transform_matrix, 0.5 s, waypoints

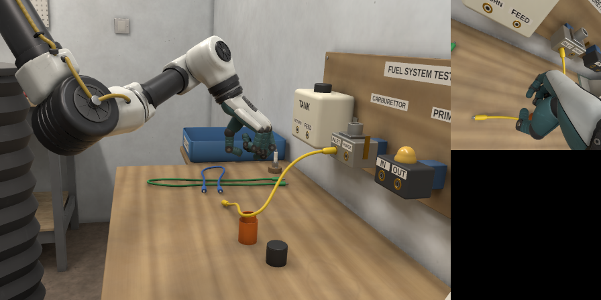R 401 -456 131, -4 12 -99, 40 -91 -12, 11, tips 17 28 106, 18 66 108, 6 43 74, -10 40 66, -21 39 60. Base. Camera -338 -862 368, 82 51 -25, 54 -84 3
matrix: 0.917 0.398 -0.036 0.401 0.399 -0.909 0.119 -0.456 0.014 -0.123 -0.992 0.131; gripper: 0.011; thumb: 0.017 0.028 0.106; index: 0.018 0.066 0.108; middle: 0.006 0.043 0.074; ring: -0.010 0.040 0.066; little: -0.021 0.039 0.060
base: 0.000 0.000 0.000

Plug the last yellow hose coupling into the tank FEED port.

matrix: 0.627 0.778 -0.042 0.417 0.776 -0.628 -0.058 -0.404 -0.072 0.004 -0.997 0.034; gripper: 0.012; little: -0.022 0.039 0.059
